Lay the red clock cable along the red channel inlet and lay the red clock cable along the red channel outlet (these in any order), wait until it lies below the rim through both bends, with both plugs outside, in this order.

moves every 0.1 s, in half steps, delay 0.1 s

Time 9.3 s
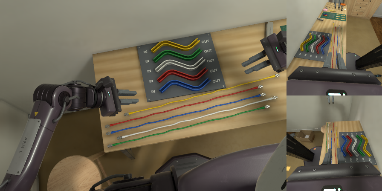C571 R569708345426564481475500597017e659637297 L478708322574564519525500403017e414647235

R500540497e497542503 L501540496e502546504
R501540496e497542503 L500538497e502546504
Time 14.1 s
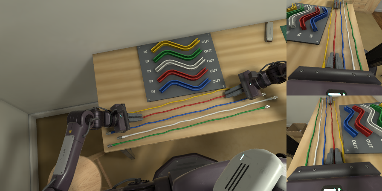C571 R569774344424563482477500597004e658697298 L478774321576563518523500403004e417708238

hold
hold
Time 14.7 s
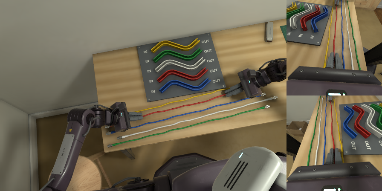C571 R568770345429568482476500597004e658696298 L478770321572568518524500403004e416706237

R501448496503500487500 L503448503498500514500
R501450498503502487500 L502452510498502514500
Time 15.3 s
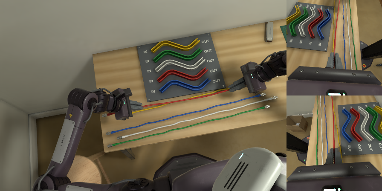C571 R569754345440579488481500598004e660689297 L478754330561579513520500402004e416705248

R500466497501510490500 L509466556498510511500e511468590
R498468499501510490500 L509466559499512510500e511448587
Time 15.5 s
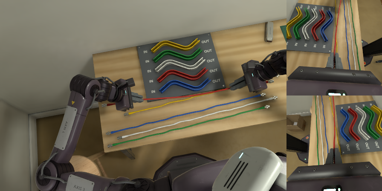C571 R569750345443581491485500599004e660688297 L480750336558581509516500401004e417704258

R496470502502510489500 L511470560501512511500e517442584
R490474502502510489500 L515474561501510511500e525444583
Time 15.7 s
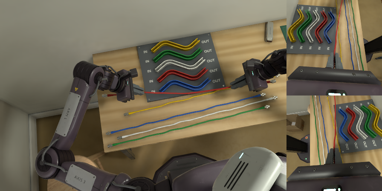C571 R568747345446584494489500599004e660687298 L480747343555583506511500401004e418698268

R487478502502512491500 L519476560501510511500e533448580
R485482502501510493500 L522478557501510511500e540452575
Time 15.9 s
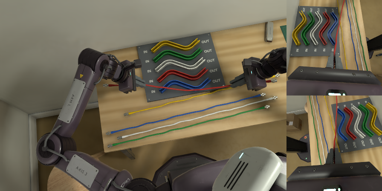C571 R567744345450586497494500600004e659686300 L483744351550586503506500400004e423689281

R485484502501510493500 L523482550501510508500e541452565
R487486502500508494500 L518486540500508506500e537462549
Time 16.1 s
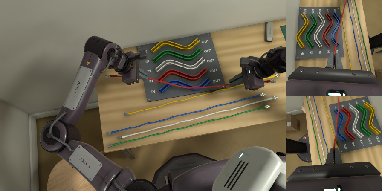C571 R566742346452588499497500600004e658686301 L485742356548588501503500400004e425687285

R492490501500504497500 L510490525e525476532
R494496498 L506494508502502501500e512486516
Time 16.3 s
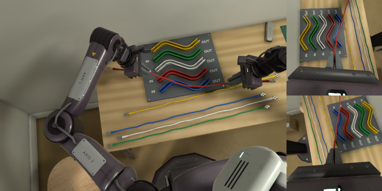C571 R564741346453588500500500600004e657686303 L486741360546589500500500400004e429682290

Le506498505
R500498497
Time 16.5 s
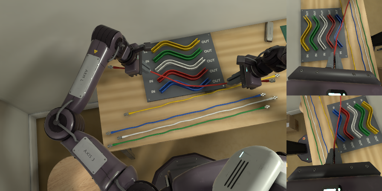C571 R564741346454589500500500600004e656686304 L487741361546589500500500400004e430680292

L500500497
hold
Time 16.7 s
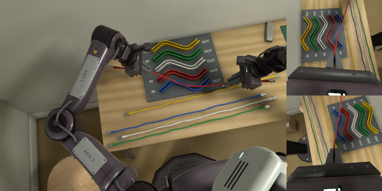C571 R564741346454589500500500600004e656686304 L487741361546589500500500400004e430681292

L500500497
R498498496
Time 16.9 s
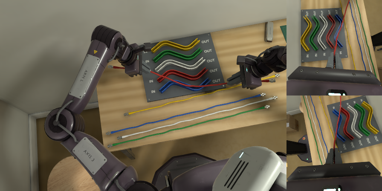C571 R564741346454589500500500600004e656686304 L487741361546589500500500400004e430681292

L500500494
hold
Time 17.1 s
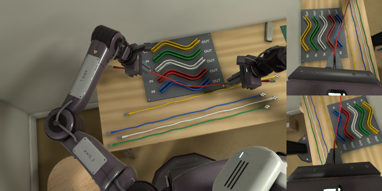C571 R564741346454589500500500600004e656686304 L487741361546589500500500400004e430681292

hold
hold
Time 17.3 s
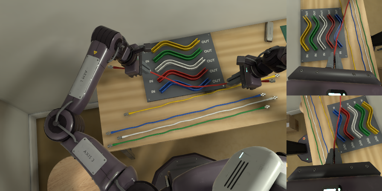C571 R564741346454589500500500600004e656686304 L487741361546589500500500400004e430681291

hold
hold
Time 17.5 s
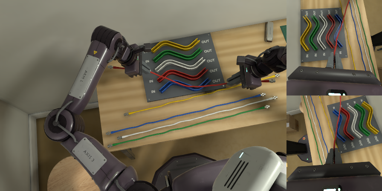C571 R564741346454589500500500600004e656686304 L487741361546589500500500400004e430681291

hold
hold
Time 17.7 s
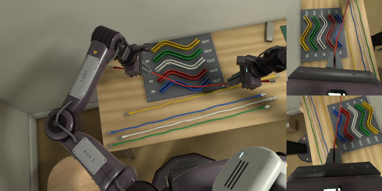C571 R564741346454589500500500600004e656686304 L487741361546589500500500400004e430681291

R498498499500502500500 L502498501
R496500510500504497500e490490515 L500498518500504500500e520486526
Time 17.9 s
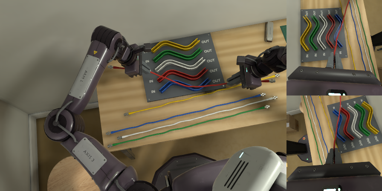C571 R564741346454589500501500600004e656686304 L487741361546589500500500400004e430681292

R491500522500506497500e485486524 L498500538500506500500e537470540
R489500533500510497500e480492525 L498500557500508503500e561458551
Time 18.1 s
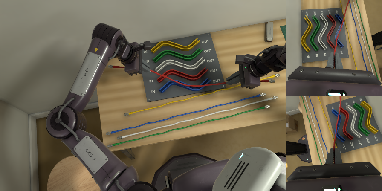C571 R563741348455589501502500600004e655685305 L487741364546589499498500400004e431680293

R487502536500510497500e478492528 L497500564500510503500e579456562
R488502532501510498500e479488527 L498500557500508503500e584462556
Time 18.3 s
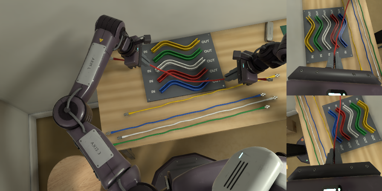C571 R562741352456590502506501600004e654684307 L486742371545589497494499400004e437675299

R492502525503508497500 L497498546502506504500e582472546
R494504513501504496500 L499500526503504505500e557486529
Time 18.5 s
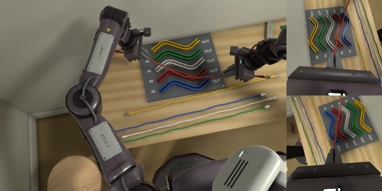C571 R561742356457590504509500600004e652683310 L486742377544590495491499400004e446671305

R495508503500502494500 L499506507503502505500e529494512
R493514499500502494500 L500516497502500504500e514500505
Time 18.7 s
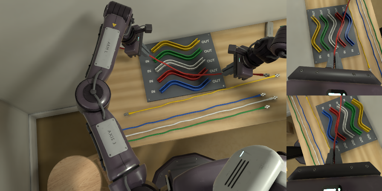C571 R560742357458591504510500599004e650682312 L486742380542591496490500401004e452669308

R496520499500500494500e487496512 L500522494500500506500e509502505
R497522497500500494500e485490517 L501522496502500507500
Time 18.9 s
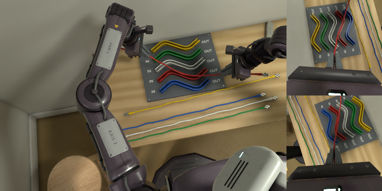C571 R560744357461592504511500599004e649683313 L486744380540591496490500401004e452668308

R497516500501500493500e484494515 L505518494502500507500
R497510503499498492500e477492523 L503510487501498508500
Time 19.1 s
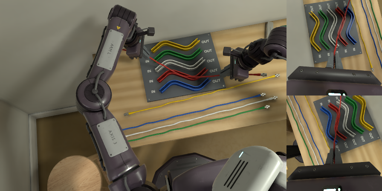C571 R559747357463593504511500599004e648682314 L486747380537593496490500401004e452669308

R495502512499494492500e471484527 L504504480501494508500e488488492
R494502524499490489500e461478532 L505504467499490510500e478482486
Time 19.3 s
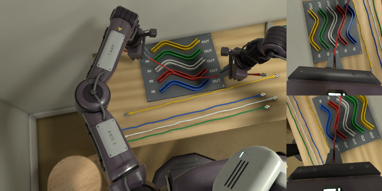C571 R560748358466594503510500600004e646681316 L486747379534594497491500400004e451669307

R492502536501486487500e450470539 L507504458501486511500e467486479
R491504543501482487500e446468538 L508506451499484510500e464490477
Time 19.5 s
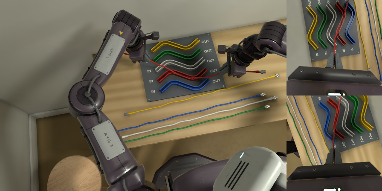C571 R559748361471596501505500600004e642678319 L486747375529596499496500400004e448666305

R489502546501482490500e443466535 L511504448499482510500e467494477
R489502543501482493500e444468531 L512504450499482507500e475498480
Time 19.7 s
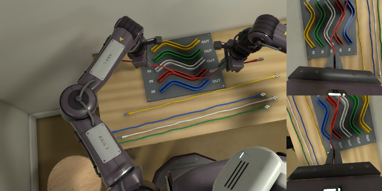C571 R559748366476597499498500600004e637674323 L487748370525597501503500400004e443664302

R490502539500484494500e445470526 L511502454500484506500e478504483
R488504535501486496500e446474522 L514502459499486504500e485504490
